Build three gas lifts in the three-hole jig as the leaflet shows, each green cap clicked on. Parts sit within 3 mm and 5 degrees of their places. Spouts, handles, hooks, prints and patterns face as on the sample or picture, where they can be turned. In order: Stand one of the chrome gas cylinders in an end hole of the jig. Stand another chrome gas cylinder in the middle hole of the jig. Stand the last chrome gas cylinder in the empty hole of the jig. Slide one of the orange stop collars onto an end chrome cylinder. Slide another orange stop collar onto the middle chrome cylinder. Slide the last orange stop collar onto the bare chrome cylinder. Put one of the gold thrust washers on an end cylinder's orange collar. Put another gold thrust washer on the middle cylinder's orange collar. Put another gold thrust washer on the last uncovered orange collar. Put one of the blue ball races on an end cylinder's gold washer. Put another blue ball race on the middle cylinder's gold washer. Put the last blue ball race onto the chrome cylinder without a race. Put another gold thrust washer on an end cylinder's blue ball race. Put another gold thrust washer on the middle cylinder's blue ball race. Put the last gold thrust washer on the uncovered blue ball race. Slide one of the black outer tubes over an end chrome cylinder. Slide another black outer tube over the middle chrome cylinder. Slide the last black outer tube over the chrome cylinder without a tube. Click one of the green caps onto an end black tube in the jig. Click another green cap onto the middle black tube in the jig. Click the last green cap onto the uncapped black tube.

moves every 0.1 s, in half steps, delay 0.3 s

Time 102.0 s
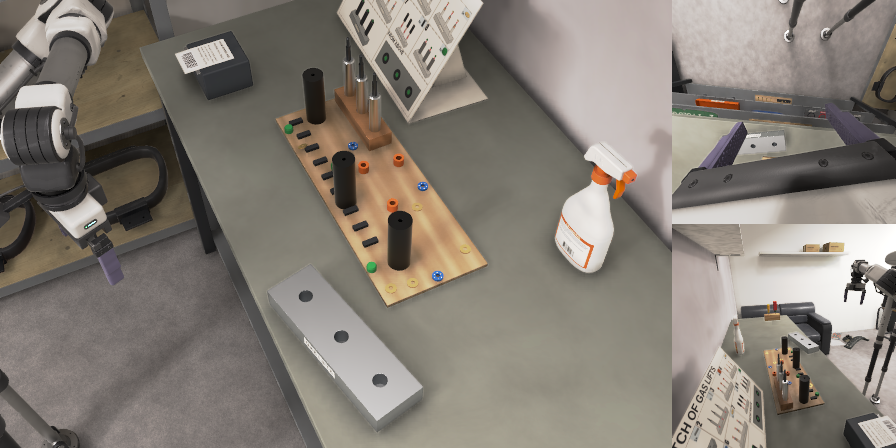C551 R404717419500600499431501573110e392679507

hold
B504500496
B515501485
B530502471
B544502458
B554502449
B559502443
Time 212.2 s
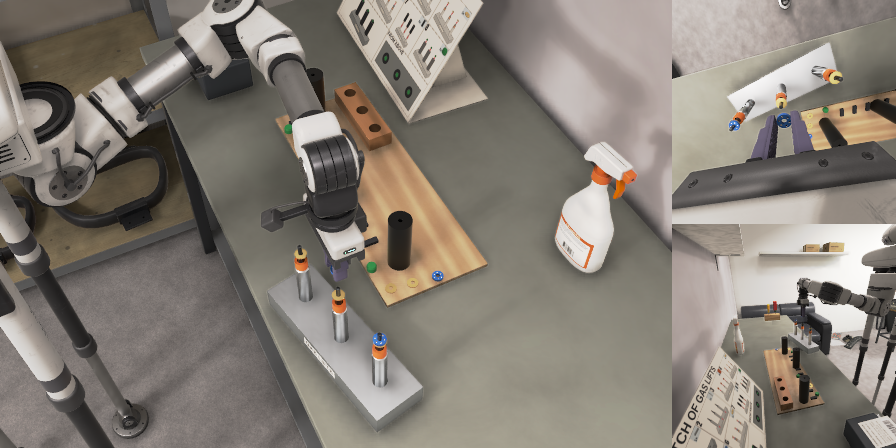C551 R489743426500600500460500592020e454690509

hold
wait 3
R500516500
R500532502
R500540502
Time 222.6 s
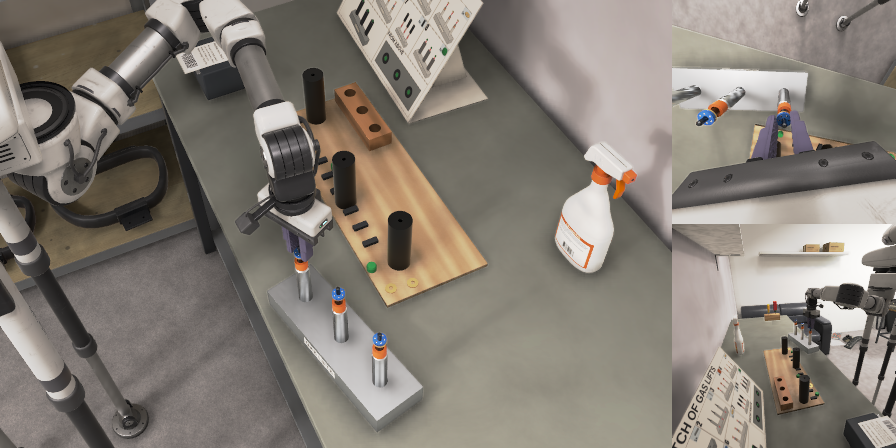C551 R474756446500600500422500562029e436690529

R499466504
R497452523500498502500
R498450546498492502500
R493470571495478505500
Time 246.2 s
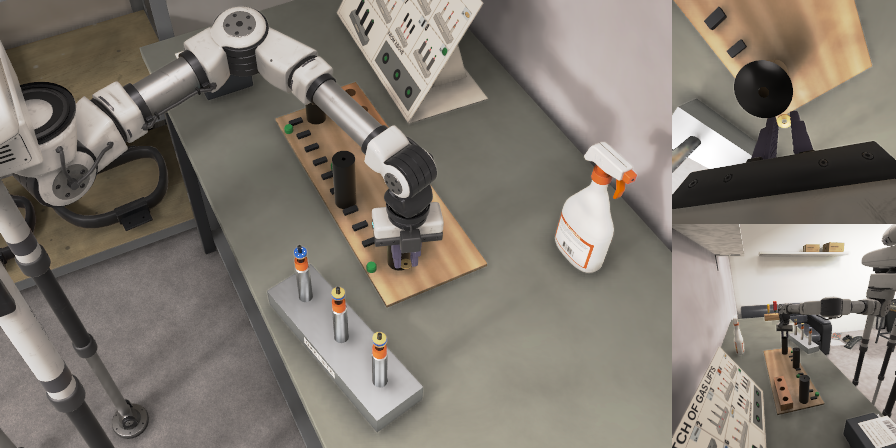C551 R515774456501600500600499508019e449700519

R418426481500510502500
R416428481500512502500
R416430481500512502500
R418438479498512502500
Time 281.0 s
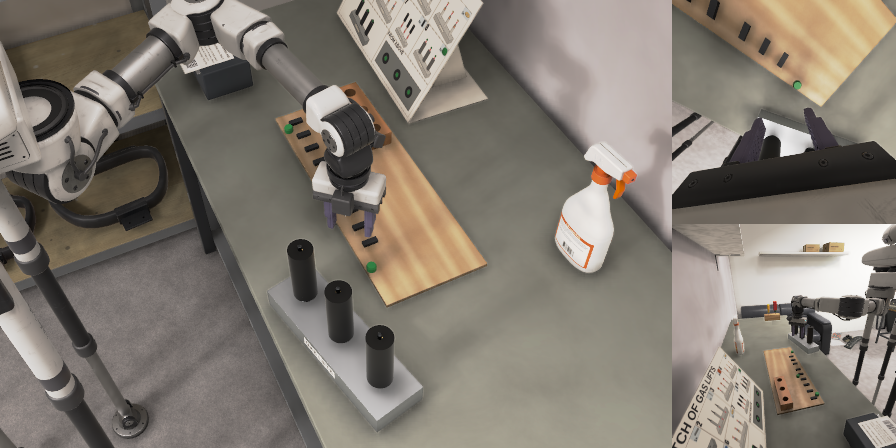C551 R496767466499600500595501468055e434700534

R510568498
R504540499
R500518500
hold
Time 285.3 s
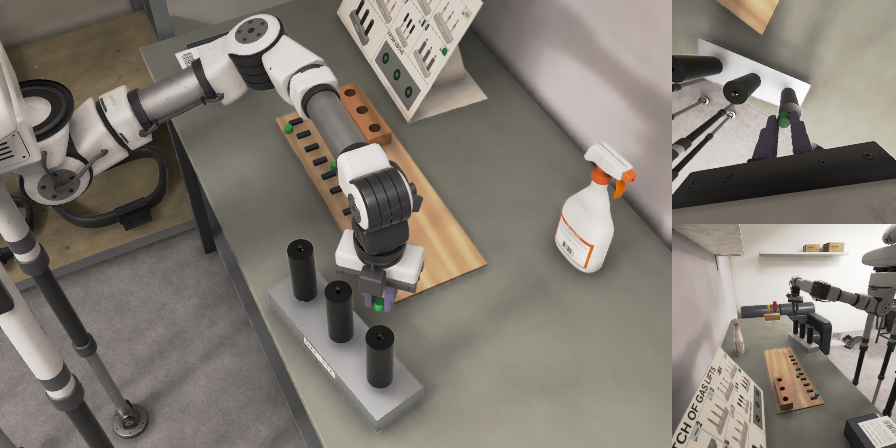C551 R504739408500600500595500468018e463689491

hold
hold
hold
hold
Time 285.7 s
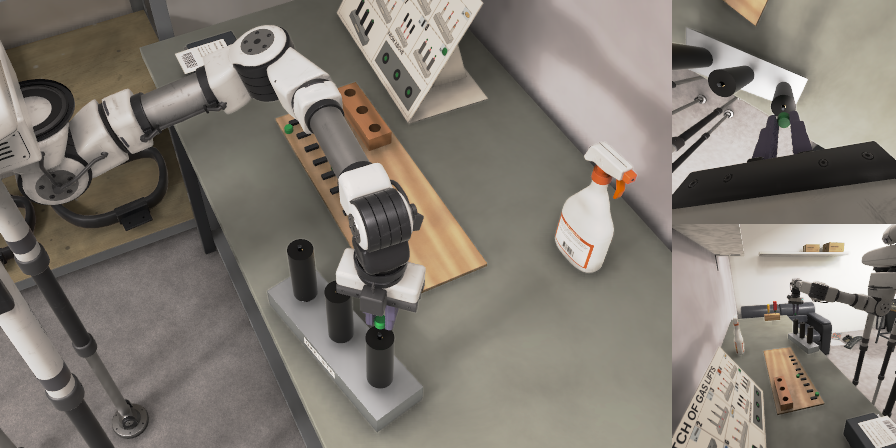C551 R504743404500600500595500468018e465690486

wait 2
R498518500
R498534502
R498540502
R498534500
R500528500
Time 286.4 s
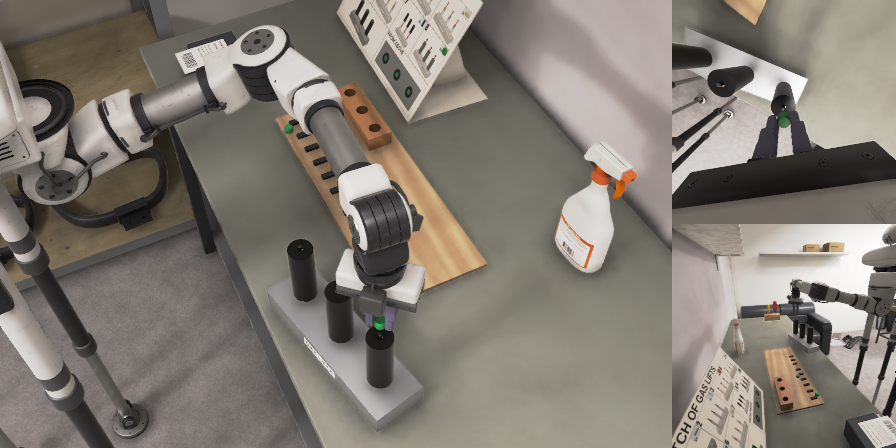C551 R504745404500600500595500468018e466692487

R500522500
R500518500
R500516500
R500522500
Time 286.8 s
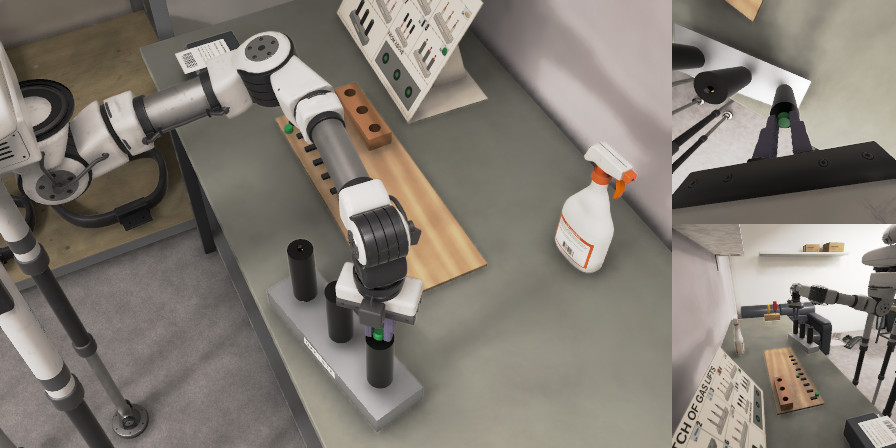C551 R504752405500600500595500468018e466695487

R500528500
R500534500
R500538502
R500540502
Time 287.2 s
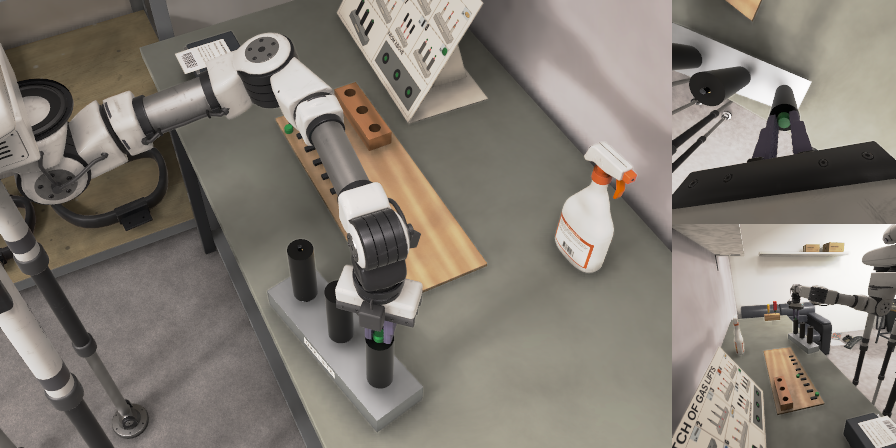C551 R504753405501600500595499468018e466695487

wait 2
R500530502
R500520502
R502508500
R500500500
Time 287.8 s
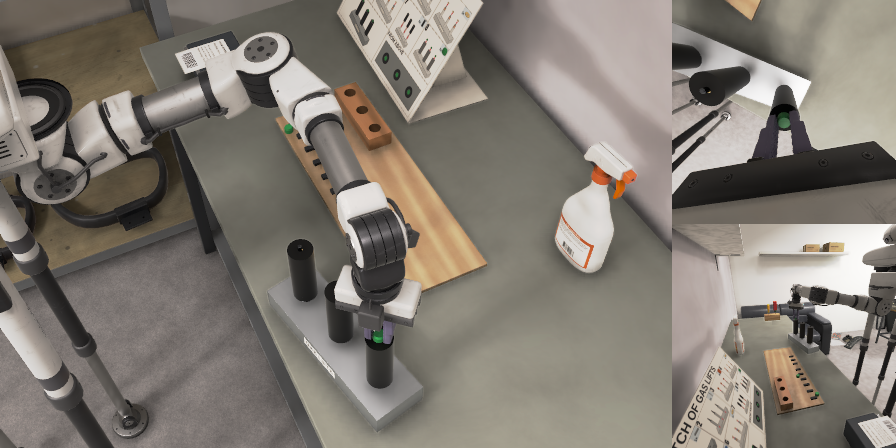C551 R504753405501600500595499468018e466695487

R500498500
hold
hold
R500498500500500500511
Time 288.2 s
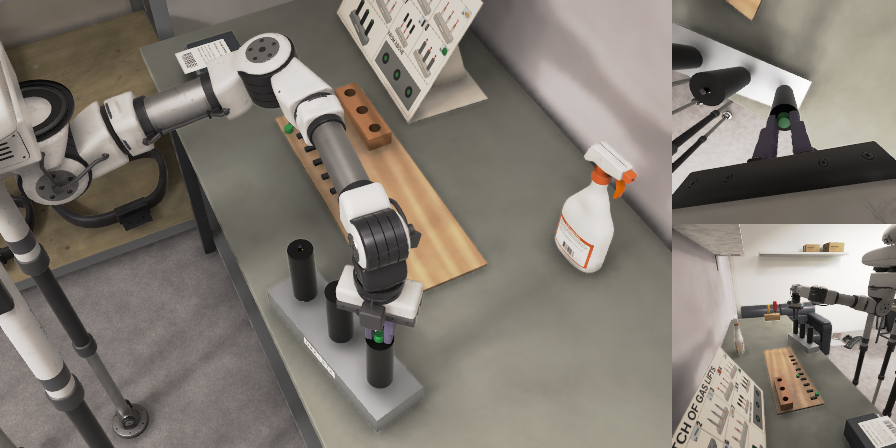C551 R504753405500600500595500468018e466695487

hold
hold
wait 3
R500492502
R499476504
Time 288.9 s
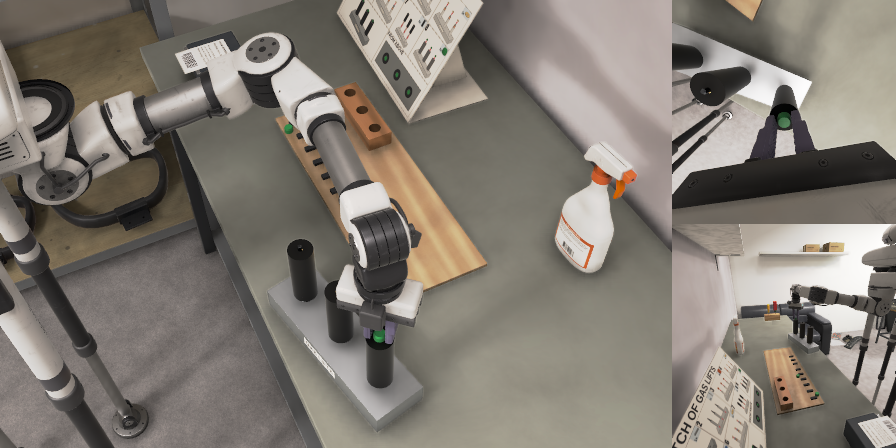C551 R504752405500600500595500468029e466694487

R497460523500498500500
R493454551
R488462578500496500500
R486482597500492500500e463496582
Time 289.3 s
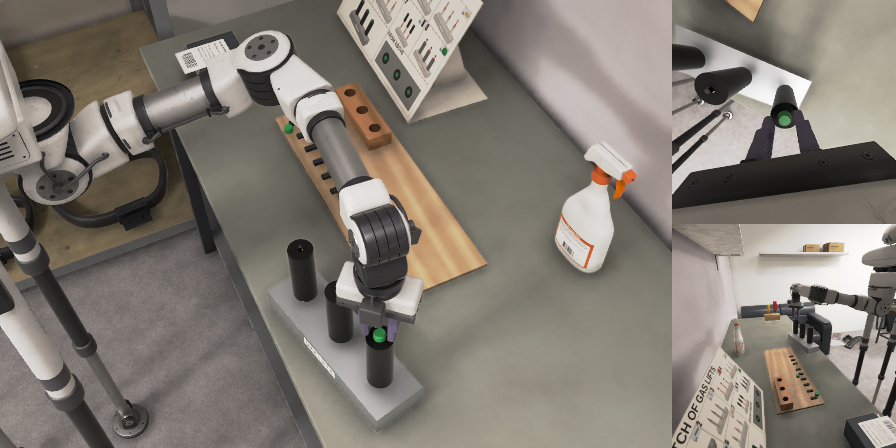C551 R504749406500600500595500468029e465692489

R486502605500488502500
R486514605500486502500
R486520605500486500500
R484526604500486500500
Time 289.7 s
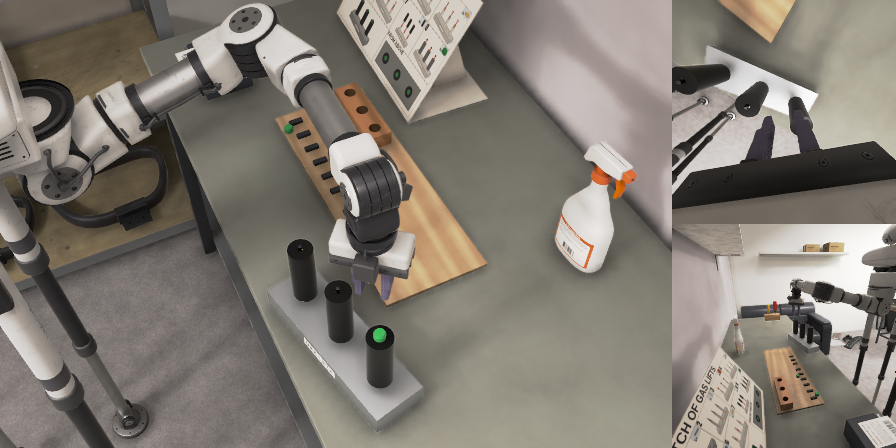C551 R501743423501600500596499472029e457690505

R486530603500488502500
R485532601500488502500e443524568
R485534601500488500500
R485536601500486500500
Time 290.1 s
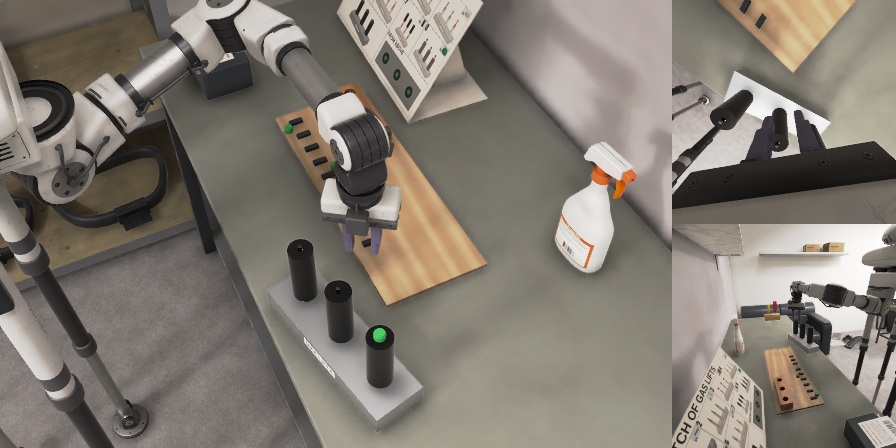C551 R498747446500600500598500483029e445692522

R487538601502486500500
R487538599502488500500
R487538599500488500500
R485538600500488500500
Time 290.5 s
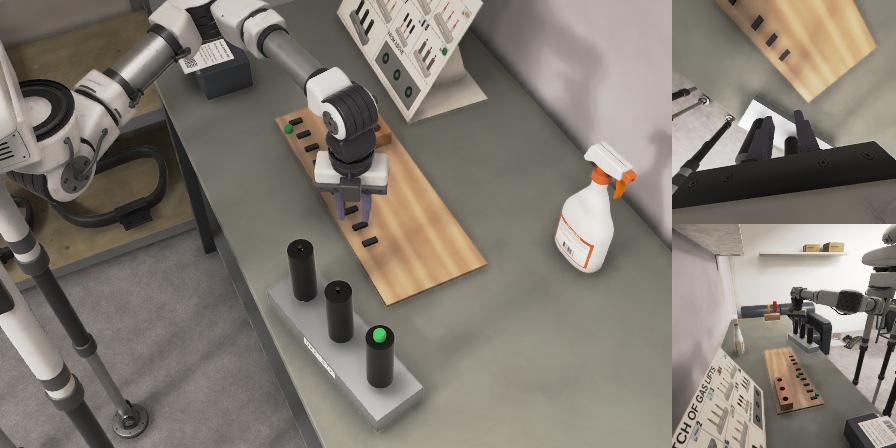C551 R495754465500600499600500491029e434696533

R485542600500488502500
R487542599500488500500e441528529
R489544599500486500500e442532527
R486546597500488500500
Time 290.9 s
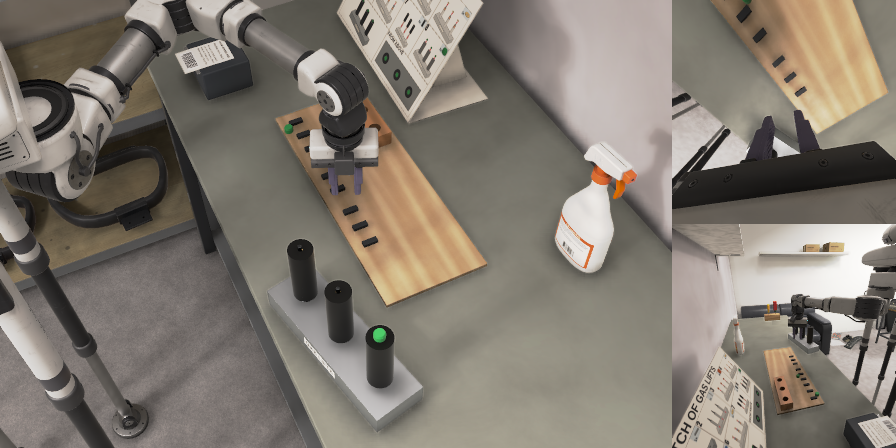C551 R492762486500600500600500500029e420700542

R486548595502488500500
R488552595502488500500
R489556588500492500500
R490562578500494500500
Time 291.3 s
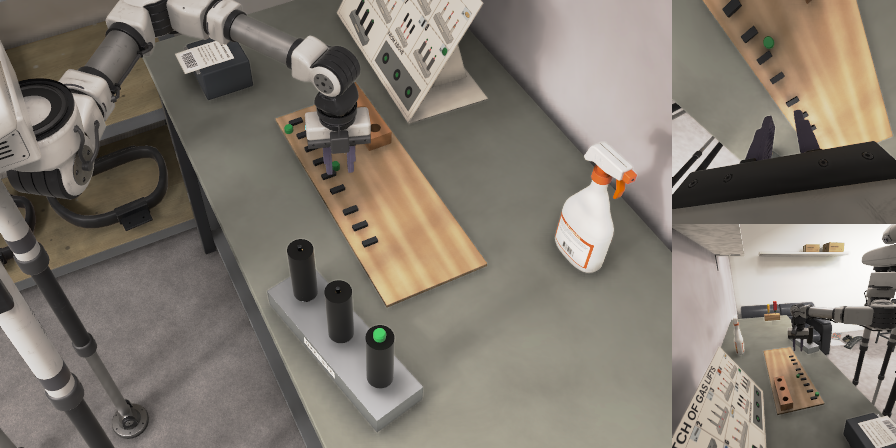C551 R489771508500600499600500509029e408706548

R492558559
R495550534
R499532515
R500514502
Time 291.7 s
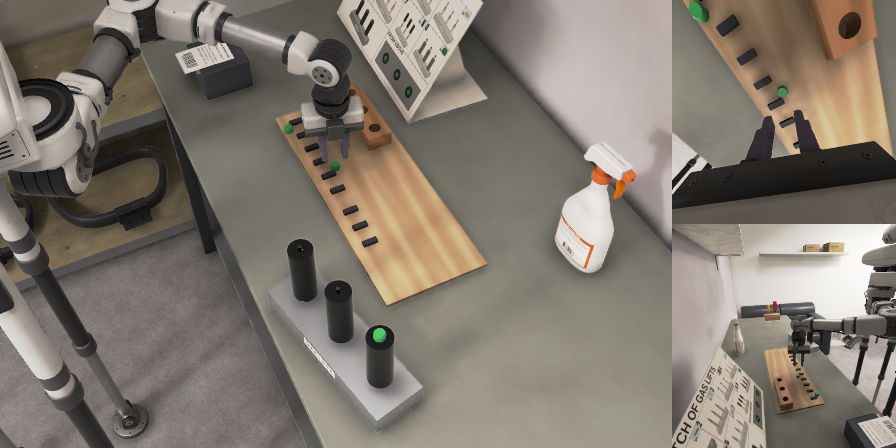C551 R487785528500600500599500517029e399713550

hold
hold
R500500500
hold
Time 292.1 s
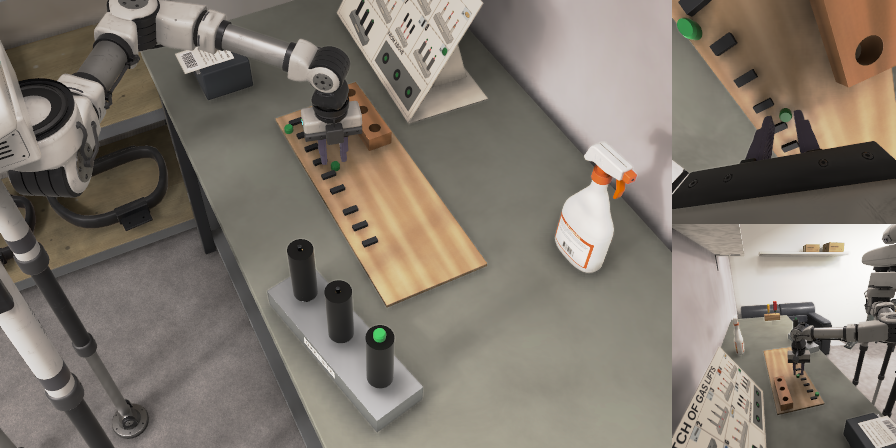C551 R486791531500600500599500517029e399716550

hold
R502510502500500500497
R503520503
R503524503
R500518502
R500510500
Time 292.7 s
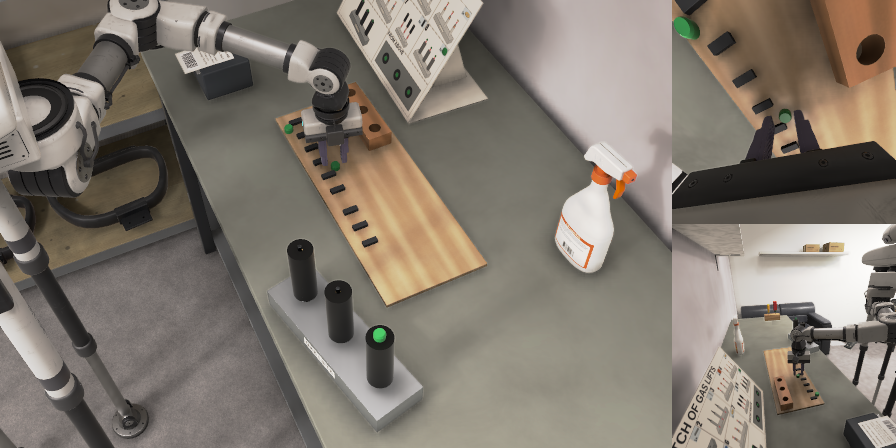C551 R487793532500600500599500517029e399717550

hold
hold
hold
hold
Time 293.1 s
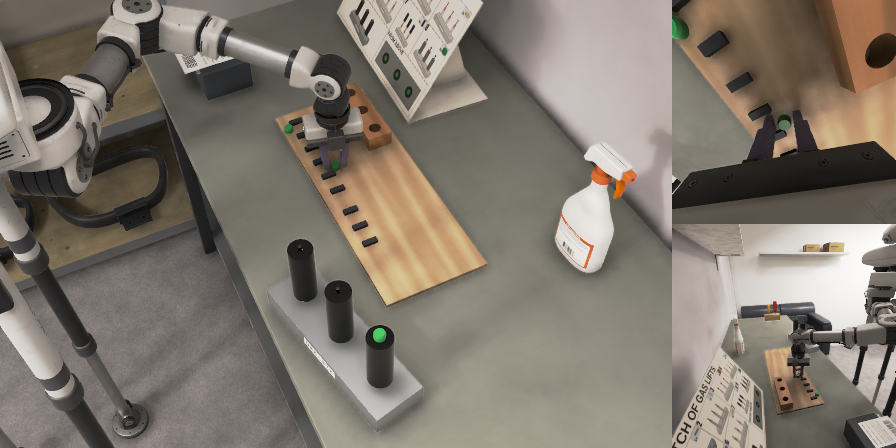C551 R487796532500600500599500517026e400718550

hold
R500500500500500500475
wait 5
R500492498
R501478496
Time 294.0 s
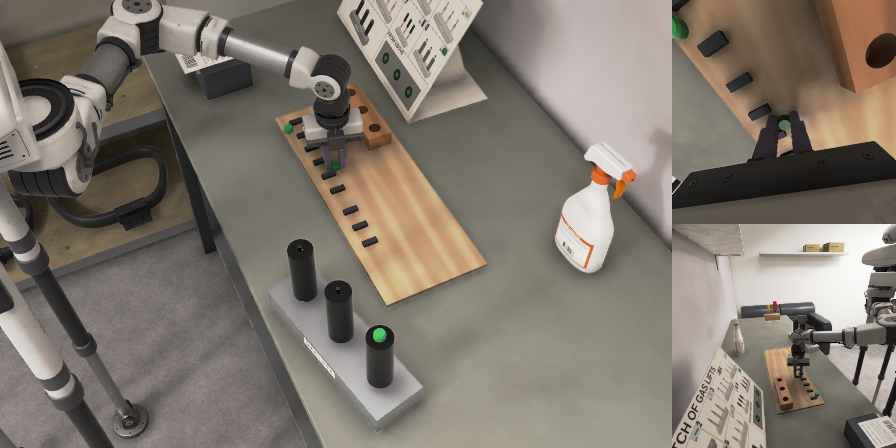C551 R487796532500600500599500517018e400718550

R500466490
R500462482
R501458467500502500500
R501450449
R502444432500504500500
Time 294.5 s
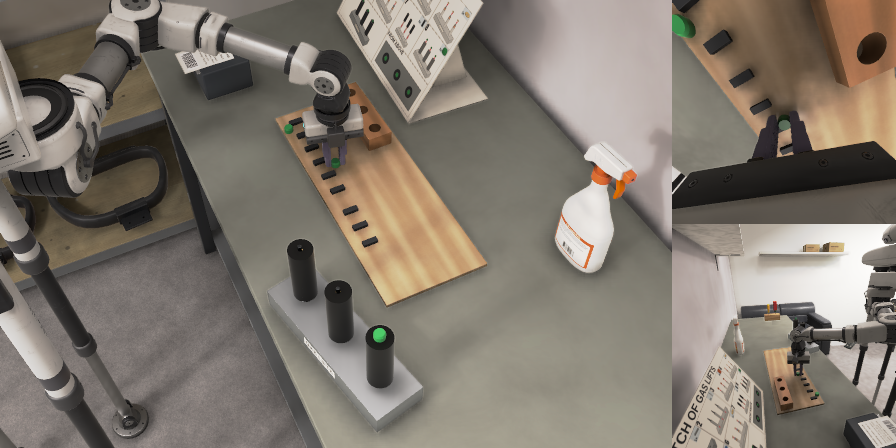C551 R487791530500600500599500516018e400715550

R501442420500508500500
R501444412500510502500
R501446410498510502500e536476488
R502448407498510500500e542482485
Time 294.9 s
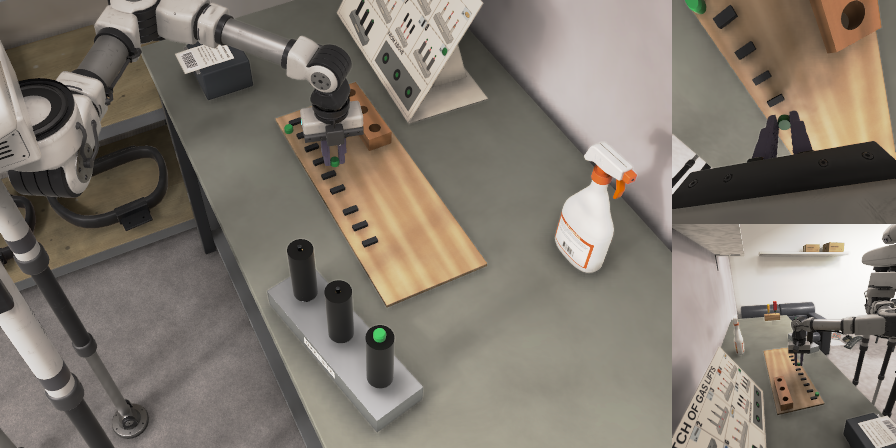C551 R487781520501600500599499515018e402710550

R502450405500510500500
R502452405500510500500
R502452405500512500500
R502454405498512500500
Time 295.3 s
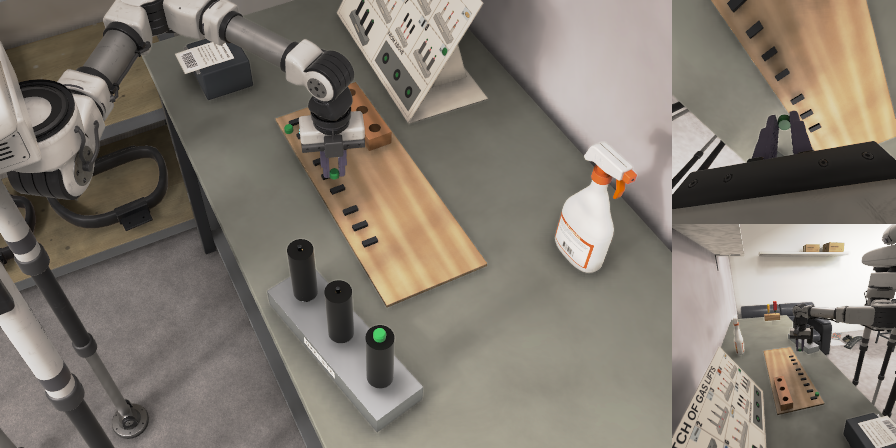C551 R488768499500600500600500507018e412703546

R503456403500510500500
R503456403500510500500
R501456403500510500500
R501458403498510500500e561482452
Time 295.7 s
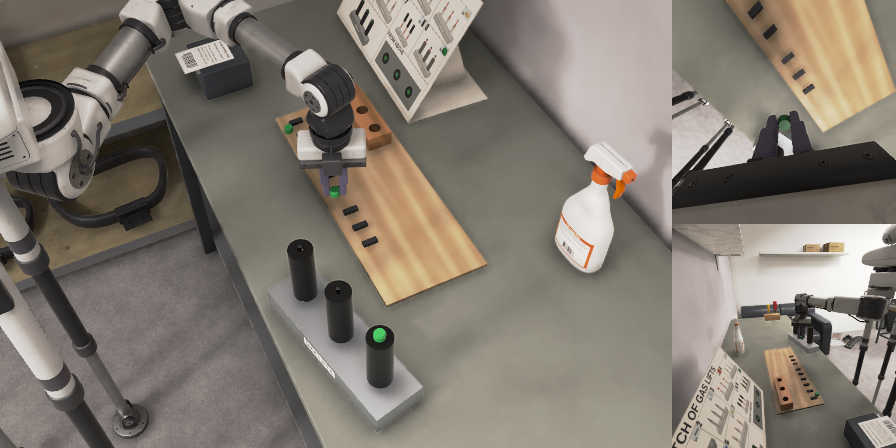C551 R488758478500600500600500498018e424697540

R503460403498510500500e564484445
R503460401500512500500
R503462399500512500500
R503468401500510500500
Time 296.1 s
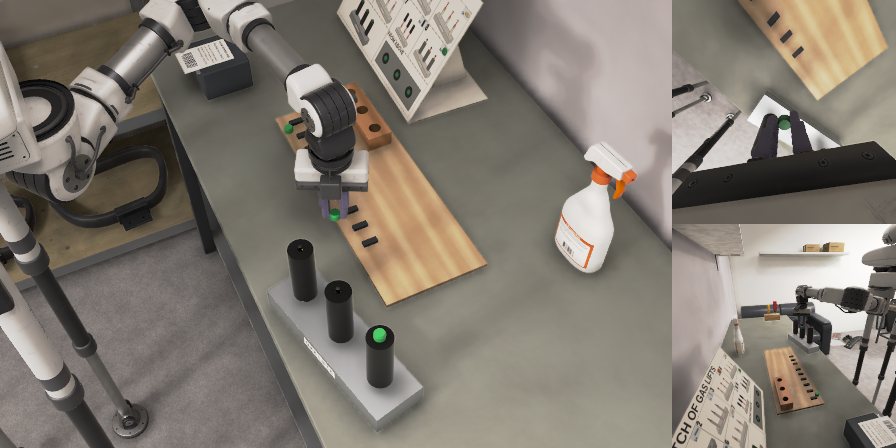C551 R488748457500600500600500491018e437692529

R504478405500506500500
R502494424500504500500
R500512453
R502518479
